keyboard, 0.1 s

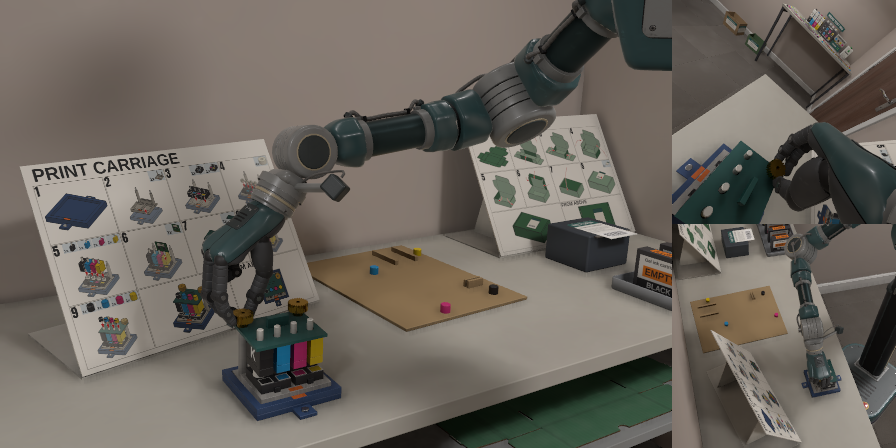R -119 342 828, -1 100 1, -82 0 -57, 9, tips 14 34 123, 24 63 125, 6 53 122, -10 43 56, -22 42 51. Base. Camera 445, 0 26 97, 100 -1 0

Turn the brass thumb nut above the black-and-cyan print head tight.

> x9 thumb -1 -3 2 middle 0 1 1
